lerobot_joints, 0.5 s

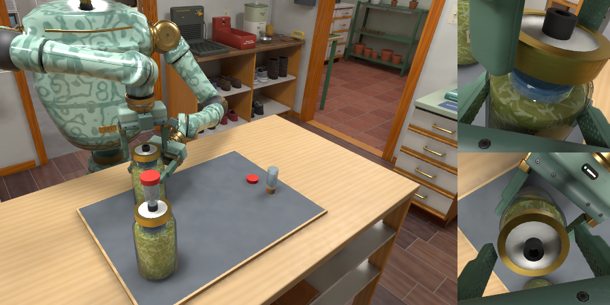R joints 109 -3 -103 66 -103 98 -143, 509 55 1036, -1 1 -100, 2 100 1, 88. L joints 27 34 -39 113 -139 35 -19, 513 50 963, 60 -76 -27, -78 -62 0, 89. Torso joints 336. Base. Camera 1274 -95 1482, -77 39 -51, 43 90 4
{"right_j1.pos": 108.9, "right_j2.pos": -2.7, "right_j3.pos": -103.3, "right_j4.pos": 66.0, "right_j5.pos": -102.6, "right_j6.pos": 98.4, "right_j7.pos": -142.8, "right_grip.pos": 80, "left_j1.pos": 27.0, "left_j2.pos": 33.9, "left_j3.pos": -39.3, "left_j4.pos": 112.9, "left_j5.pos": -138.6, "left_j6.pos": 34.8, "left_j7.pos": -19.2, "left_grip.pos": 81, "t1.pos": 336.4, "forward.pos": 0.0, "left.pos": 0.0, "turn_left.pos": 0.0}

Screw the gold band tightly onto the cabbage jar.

{"right_j1.pos": 109.4, "right_j2.pos": -2.9, "right_j3.pos": -104.2, "right_j4.pos": 65.9, "right_j5.pos": -101.4, "right_j6.pos": 97.9, "right_j7.pos": -159.1, "right_grip.pos": 80, "left_j1.pos": 26.9, "left_j2.pos": 34.1, "left_j3.pos": -39.2, "left_j4.pos": 113.2, "left_j5.pos": -138.6, "left_j6.pos": 34.7, "left_j7.pos": -19.2, "left_grip.pos": 72, "t1.pos": 336.5, "forward.pos": -0.1, "left.pos": -0.2, "turn_left.pos": 0.0}
